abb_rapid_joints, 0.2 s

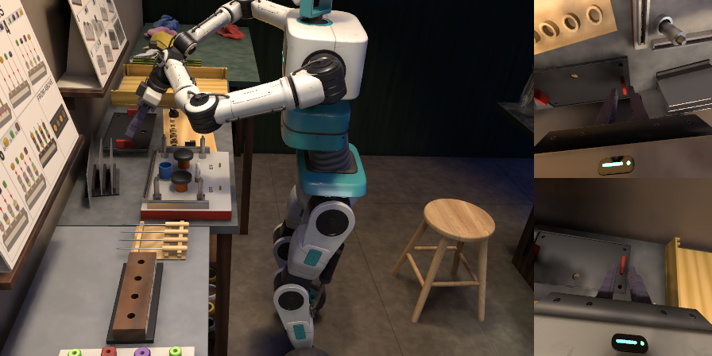R joints 97 48 -114 100 58 -49 -117, 617 -238 83, 59 5 -81, 9 -100 0, 27. L joints 71 7 -75 79 41 -89 72, 600 1 84, 49 4 -87, -9 100 0, 26. Torso joints 394. Base. Camera 218 1464 806, -3 -86 -51, -100 0 7
T_ROB_R: MoveAbsJ [97.3,47.9,-113.7,100.0,58.1,-49.4,-117.4], vmax, fine, tool0;
T_ROB_R: g_MoveTo 26.8;
T_ROB_L: MoveAbsJ [71.4,7.2,-75.4,79.4,41.1,-88.9,71.8], vmax, fine, tool0;
T_ROB_L: g_MoveTo 25.9;
Set_torso [393.8];
Set_base [0.0,0.0,0.0];

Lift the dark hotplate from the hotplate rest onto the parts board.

T_ROB_R: MoveAbsJ [96.0,46.8,-113.7,98.1,57.6,-48.5,-117.2], vmax, fine, tool0;
T_ROB_L: MoveAbsJ [70.6,7.1,-76.0,78.5,39.8,-87.3,71.8], vmax, fine, tool0;
